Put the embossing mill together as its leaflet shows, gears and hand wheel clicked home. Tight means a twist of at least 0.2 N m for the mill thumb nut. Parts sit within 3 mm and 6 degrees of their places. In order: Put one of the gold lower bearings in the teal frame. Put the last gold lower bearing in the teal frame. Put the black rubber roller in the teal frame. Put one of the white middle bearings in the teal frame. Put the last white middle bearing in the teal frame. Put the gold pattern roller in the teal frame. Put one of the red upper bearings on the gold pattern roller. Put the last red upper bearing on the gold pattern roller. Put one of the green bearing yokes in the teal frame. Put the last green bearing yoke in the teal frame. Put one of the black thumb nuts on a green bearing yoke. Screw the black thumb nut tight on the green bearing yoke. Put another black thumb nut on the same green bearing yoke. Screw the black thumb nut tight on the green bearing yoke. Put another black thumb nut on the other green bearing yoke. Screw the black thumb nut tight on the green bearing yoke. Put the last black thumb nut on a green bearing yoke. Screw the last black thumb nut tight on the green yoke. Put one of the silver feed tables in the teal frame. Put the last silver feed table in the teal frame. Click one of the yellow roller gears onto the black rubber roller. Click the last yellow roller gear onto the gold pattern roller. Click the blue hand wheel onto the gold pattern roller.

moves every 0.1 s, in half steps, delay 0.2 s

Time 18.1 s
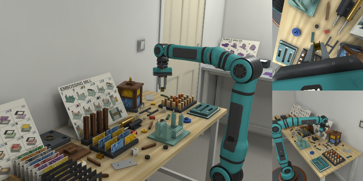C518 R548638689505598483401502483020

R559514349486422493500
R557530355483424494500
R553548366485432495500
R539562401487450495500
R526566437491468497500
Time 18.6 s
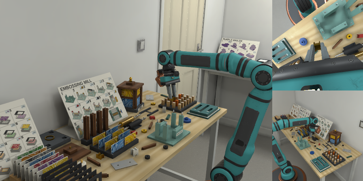C518 R560642658520596482426503433020

R513554470
R505538487
R502520494
hold
R503502499
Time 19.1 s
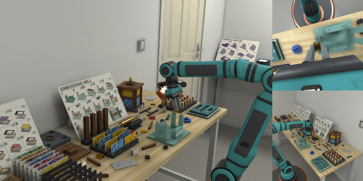C518 R564654648525595482440501420020

hold
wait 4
R502500501
hold
hold
hold
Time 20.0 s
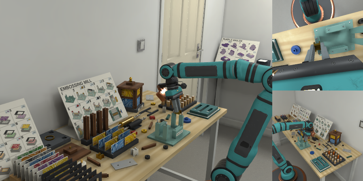C518 R564655648525595482440500420020

hold
R502500501
R502502501
R502506501
R501508498
R501510498
R501510498
R502508501
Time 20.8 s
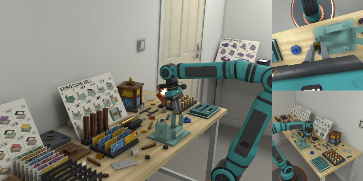C518 R564656648525595482440501420020

hold
hold
hold
R502510501500500500500
R502524501
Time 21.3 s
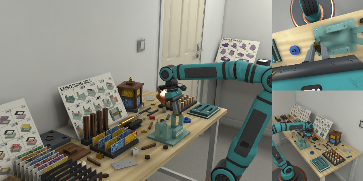C518 R564658648525595482440500420020

R502542501
R504552499
R504560501
R504560501
R504548501
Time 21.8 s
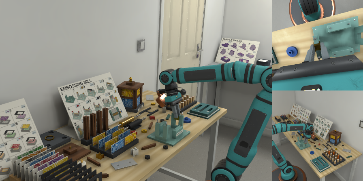C518 R564666648525595481440500420020

R504534501
R504518501
R502508501
hold
hold
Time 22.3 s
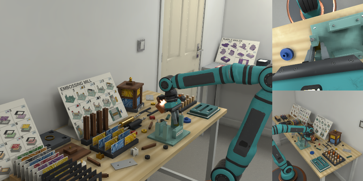C518 R564673648525595481440500420020

R504500501
hold
hold
R502498501500500500500
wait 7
R502498501500500500510
hold
hold
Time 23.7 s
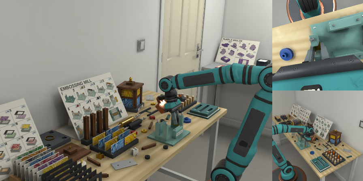C518 R564673648525595481440500420028

hold
R503488499
R503452499502500501500
R503414499
R499400497
R496408494
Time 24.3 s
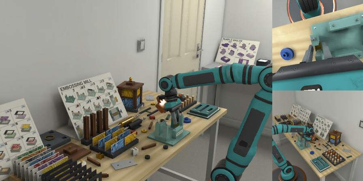C518 R564669648525595481440500420030

R488420487500500500500
R474428478501500503496
R446434455503500503500
R417446435504500506500
R396468417504500508500
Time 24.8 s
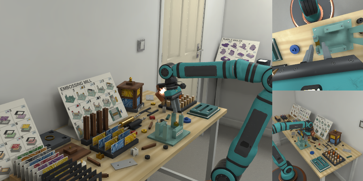C518 R560650645523596483440500420026

R384488408506500508500
R381502405505500510500
R377510404505500510500
R379512404505502510500
R377514404505502510500
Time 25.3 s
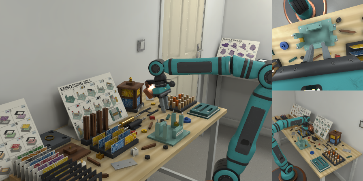C518 R536647627519597488441501420026

R377514404505502510500
R377514404505500510500
R377514404505500510500
R379514404505500510500
R379514404505500510500
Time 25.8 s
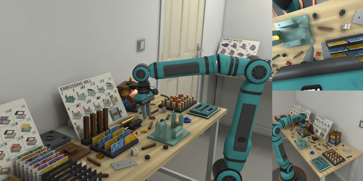C518 R513650609513599492440501420026

R377514404505500510500
R377514404505500510500
R376516406505502510500
R380520407505502510500
R383532410505500510500
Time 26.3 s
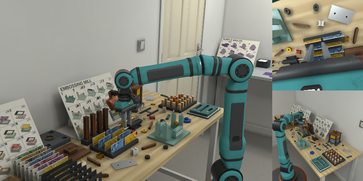C518 R488653590507600496440501420026

R393556418503500510500
R408578430503500510500
R436586452
R464580470
R483560488
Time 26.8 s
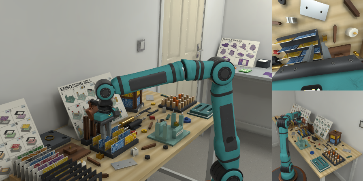C518 R464665572501600500440501420026

R495540496
R498520499
R502508501
R502502501
hold
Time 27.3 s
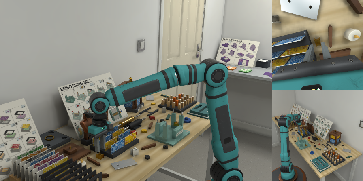C518 R462674570500600500440500420026

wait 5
R503496503
hold
hold
R502496501
hold
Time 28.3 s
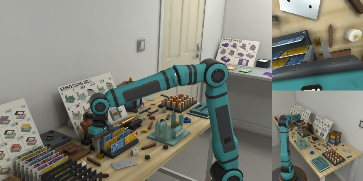C518 R462674570500600500440500420026

hold
R502518501
R500536500500502500500
R500542500
R502534501
R504520501
R504510501
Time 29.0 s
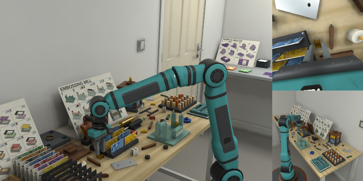C518 R462679570500600500439500421026

hold
hold
R502498501500502500473
hold
hold
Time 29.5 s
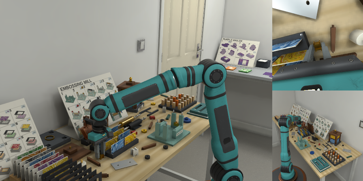C518 R462682570500600500439500421020

hold
hold
hold
R502446501
R504400501
R513380507
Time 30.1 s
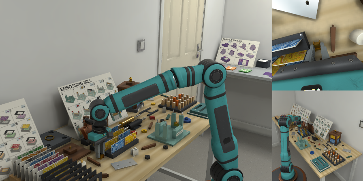C518 R462680570501600500438500421020

R523398512
R538428520500498500500
R553448529
R583460546
R610464562
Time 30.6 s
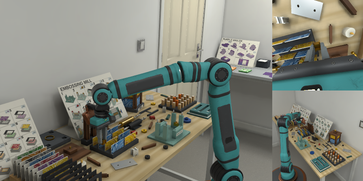C518 R467662573500600500439500421020

R629466573
R636466578
R636468578
R636468578
R636468578
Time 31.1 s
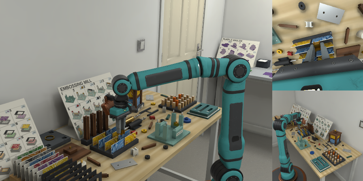C518 R491655587500600500439499421020

R638468578
R638468578502498501500
R638470578
R637476576
R629488573
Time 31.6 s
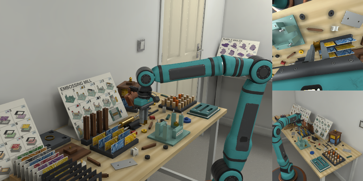C518 R519649603499600500440499420020

R601514557501500498500
R566538536
R532544518
R513536507
R506520502
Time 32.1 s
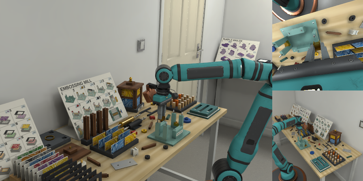C518 R538652614500600500440500420020

R502510501
hold
hold
hold
hold
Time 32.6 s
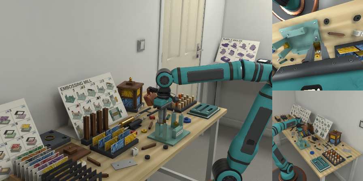C518 R538655614500600500440500420020

hold
hold
R501498496
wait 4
R502500501
R502502501
R502504501
R503508499
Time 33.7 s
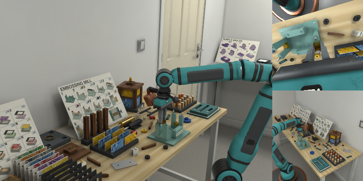C518 R538655614500600500440500420020

R503510499
R503512499
R503508499
hold
hold
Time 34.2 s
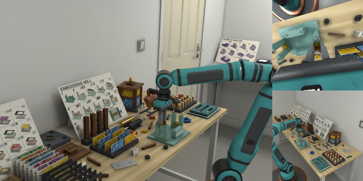C518 R538658614500600500440500420020

hold
R502512501
R502526501
R502542501
R503552499
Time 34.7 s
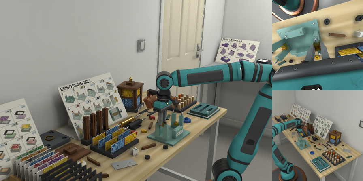C518 R538660614500600500440500420020

R503558499
R503560499
R501546498
R503532499
R500516500
